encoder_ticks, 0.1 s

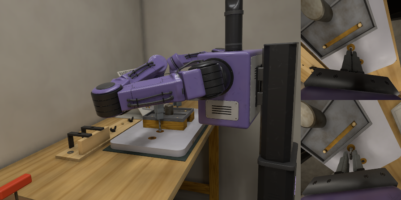R joints 105 57 81 131 -48 -105 -142, 370 -159 92, 0 1 -100, 93 -36 0, 16. L joints 79 41 107 132 -44 -129 -165, 333 87 93, 0 1 -100, -85 53 0, 6. Torso joints 706. Base. Camera -186 945 363, 54 -82 -20, -84 -54 -6
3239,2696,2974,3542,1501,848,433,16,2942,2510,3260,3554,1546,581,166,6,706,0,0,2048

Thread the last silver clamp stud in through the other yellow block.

3239,2696,2973,3542,1500,848,433,16,2945,2510,3263,3551,1553,578,160,0,706,0,0,2048
